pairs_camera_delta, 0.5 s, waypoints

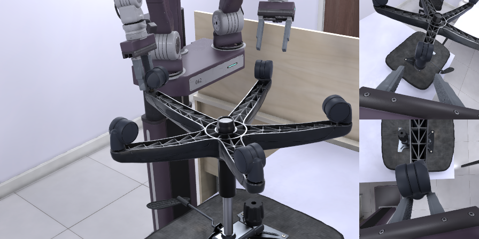R -98 -108 1567, 19 94 30, -55 35 -76, 31. L 289 -231 1621, -17 97 -20, -94 -10 33, 70. Camera 1123, -6 -90 -44

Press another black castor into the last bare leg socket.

R: position x=+2 y=+16 z=+9 rotation rx=+0.4 ry=-0.2 rz=+0.2 grip=-31 | L: position x=+0 y=-1 z=+1 rotation rx=+0.0 ry=+0.1 rz=+0.0
